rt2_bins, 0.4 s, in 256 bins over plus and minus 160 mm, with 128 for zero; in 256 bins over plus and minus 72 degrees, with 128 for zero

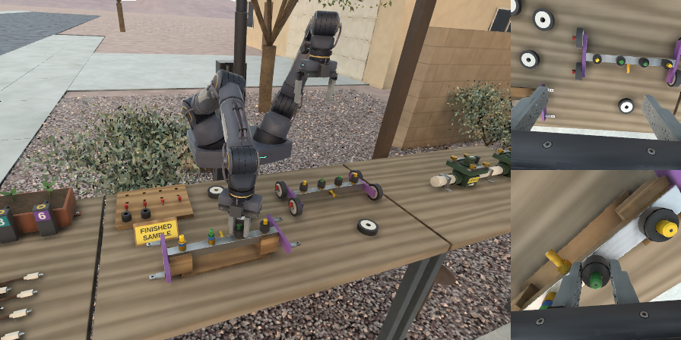R 651 -204 97, 0 0 -100, 58 81 0, 31. L 430 113 408, 0 0 -100, 0 100 0, 110. Base. Camera 1260 -419 641, -82 34 -47, 35 93 6

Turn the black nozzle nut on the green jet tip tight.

0 128 128 128 128 128 111 255 128 128 128 128 128 128 0 128 128 128
